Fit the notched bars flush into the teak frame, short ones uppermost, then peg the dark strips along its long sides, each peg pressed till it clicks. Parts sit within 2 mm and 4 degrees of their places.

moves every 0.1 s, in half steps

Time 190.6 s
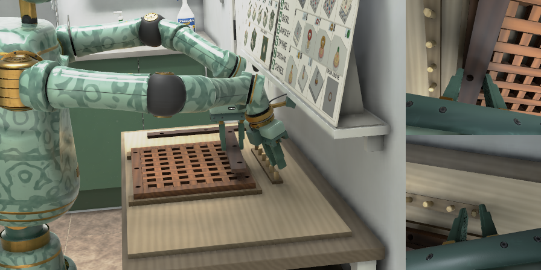C515 R537628651530594518550500413022e474565587 L511626681499600501400499494036e460550727

L505518485
L501514496
L500506500
hold
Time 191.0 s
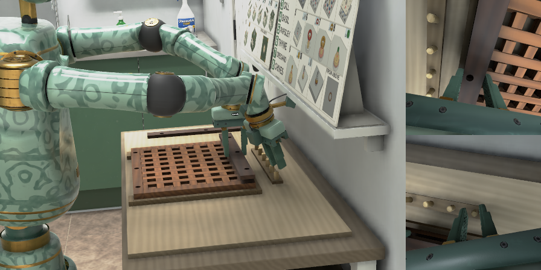C515 R537628651530594518550500413022e474565587 L512629679499600501401500489036e460553724

hold
hold
L500504500
L498508499
L498510499
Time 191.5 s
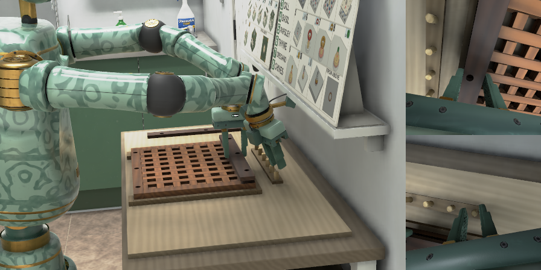C515 R537628651530594518550500413022e474565587 L512631679499600501401500489036e460553723

L498508499
hold
L498502499
hold
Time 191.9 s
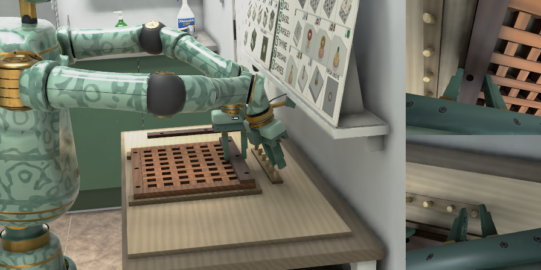C515 R537628651530594518550500413022e474565587 L512632679500600501401500489036e460554723

hold
hold
L500500500500498500510
hold
hold
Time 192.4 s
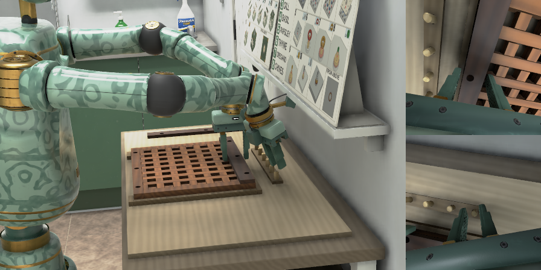C515 R537628651530594518550500413022e474565587 L512632679499600501401500489046e460554723

hold
L497494501
L497486501
L498474506500498500500
L496464513500494500500
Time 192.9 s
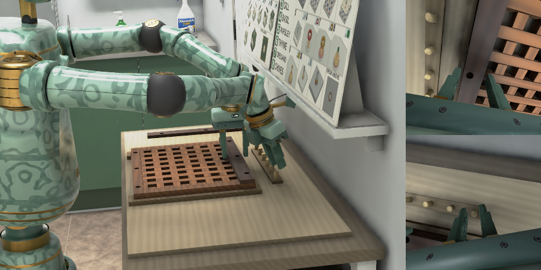C515 R537628651530594518550500413022e474565587 L512630679499600501401500488046e460553724

L491462533500484500500e495462534
L485468556500474500500e491456552
L480480578500462500500e484460573
L476488595500454500500e478464583
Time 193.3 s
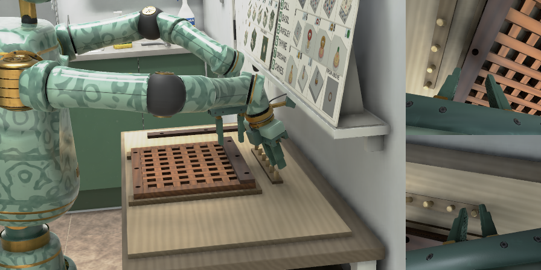C515 R537628651530594518550500413022e474565587 L509623690500600501404500470046e458544735

L472496607500448500500e475482593
R500498500 L472496609499448502500e469488593
L472498609499448502500
L472500609501446503500e459496583
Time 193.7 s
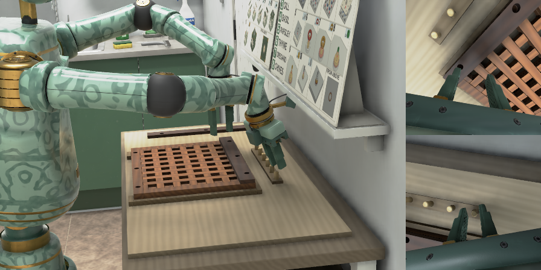C515 R537628651530594518550500413022e474565587 L503623712500600500422500437046e451540754

L472500609502446501500e455504582
L472500609500448500500
L472500609500448500500e448506573
L474498607502448501500e445510568
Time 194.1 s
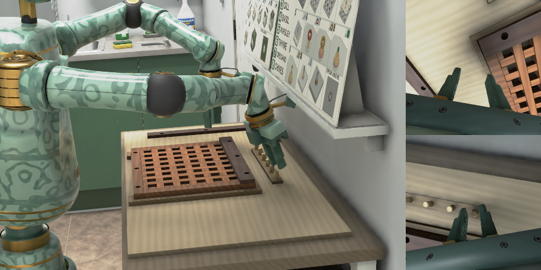C515 R537628652530594518550500413022e473564587 L497623735500600500452500412046e441541771

L472500609502446501500e445516564
L472502607499448502500e445520557
L473506605500450500500
L474516597500454500500
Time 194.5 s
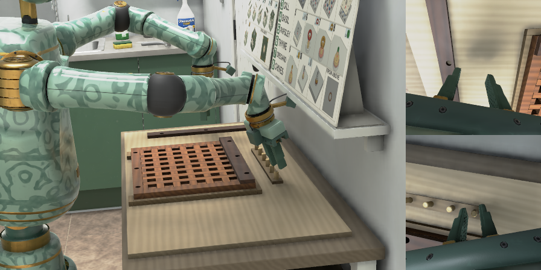C515 R537628651530594518550500413022e474564587 L491624757499600500488500401046e429545783

L480530578502462501500e464530530
L488542555502472501500e478538520
L492542531500484500500e493526508
L496532513e499514502
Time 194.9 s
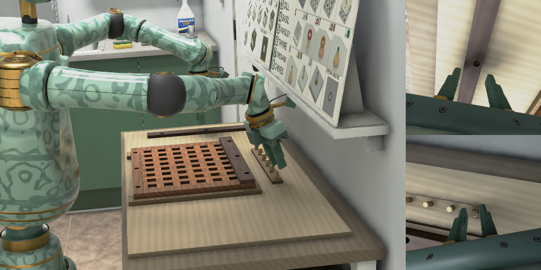C515 R537628651530594518550500413022e473565587 L488631770499600500510500400046e423551788

L497518501
hold
hold
hold
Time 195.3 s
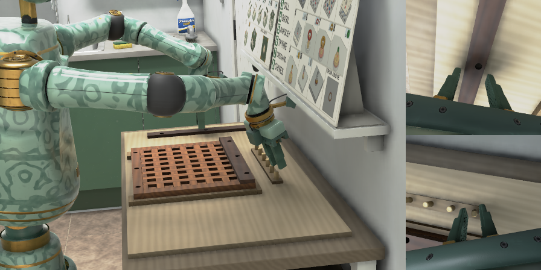C515 R537628651530594518550500413022e473565587 L488634770499600500510500401046e424552788

L498504499
L500510500
L500516500
L500516500
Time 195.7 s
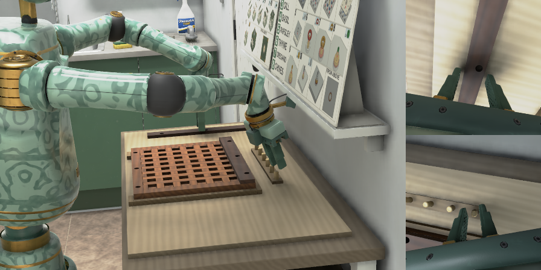C515 R537628651530594518550500413022e473565587 L488636770499600500510500400046e424553788

L499516497
L499514497500500500460
L498508499500500500460
L500502500500500500462
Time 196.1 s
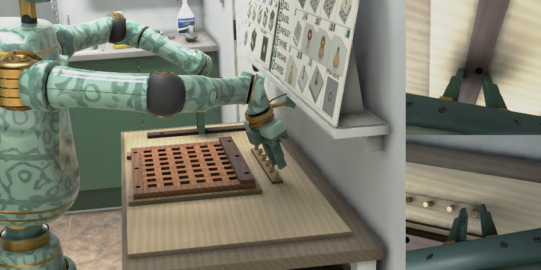C515 R537628651530594518550500413022e473565587 L488638770499600500510500400035e425554787

hold
L500500500
L500492500
L498480499
L497458495500502500500
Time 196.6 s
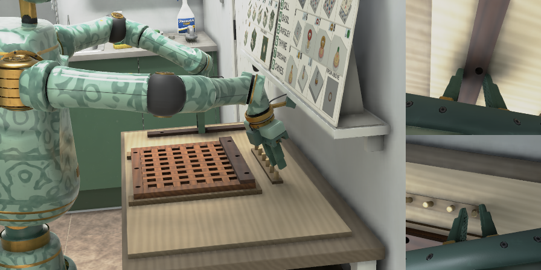C515 R537628652530594518550500413022e473565587 L488637770499600500510500400035e424553788

L494444487500506500500
L484442467500516500500
L473448442500528500500
L461460415500540500500
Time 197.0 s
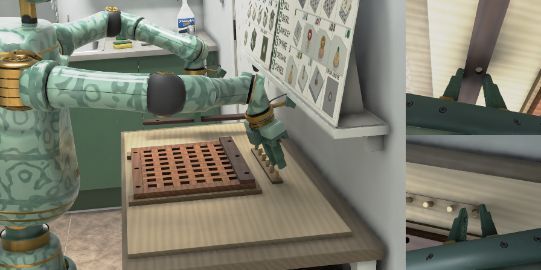C515 R537628652530594518550500413022e473565587 L485626763499600500499500400035e422548789

L454474398499548502500
L449484388499552502500e517482487
L449492383499554502500e529480478
L449496381500556500500
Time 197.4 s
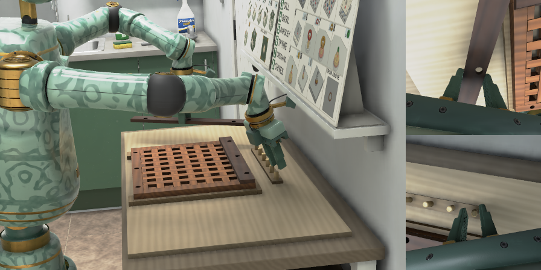C515 R537628651530594518550500413022e474565587 L476622741499600501463500407035e425545786

L449498381500556500500
L447500383498554499500
L449500383497554501500
L447500383499554502500
